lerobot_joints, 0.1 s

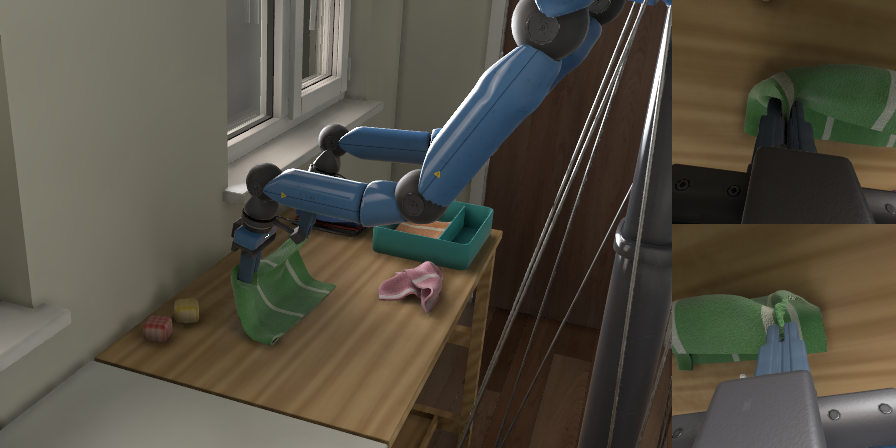R joints -13 27 63 8 -74 16, 629 -54 142, 22 19 -96, -5 -98 -20, 3. L joints 0 23 67 4 -77 0, 627 199 135, 23 -8 -97, 1 -100 8, 7. Torso joints 801. Base. Camera -154 1469 875, 39 -84 -39, -90 -43 4
{"right_j1.pos": -13.5, "right_j2.pos": 26.6, "right_j3.pos": 62.7, "right_j4.pos": 7.9, "right_j5.pos": -74.0, "right_j6.pos": 16.3, "right_grip.pos": 3, "left_j1.pos": 0.1, "left_j2.pos": 23.3, "left_j3.pos": 67.1, "left_j4.pos": 4.5, "left_j5.pos": -77.2, "left_j6.pos": 0.3, "left_grip.pos": 7, "t1.pos": 801.1, "forward.pos": 0.0, "left.pos": 0.0, "turn_left.pos": 0.0}

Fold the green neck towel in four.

{"right_j1.pos": -13.3, "right_j2.pos": 24.2, "right_j3.pos": 69.2, "right_j4.pos": 9.0, "right_j5.pos": -78.9, "right_j6.pos": 15.9, "right_grip.pos": 0, "left_j1.pos": -2.4, "left_j2.pos": 21.3, "left_j3.pos": 73.2, "left_j4.pos": -1.4, "left_j5.pos": -82.4, "left_j6.pos": -0.4, "left_grip.pos": 4, "t1.pos": 801.1, "forward.pos": 0.0, "left.pos": 0.2, "turn_left.pos": 0.0}
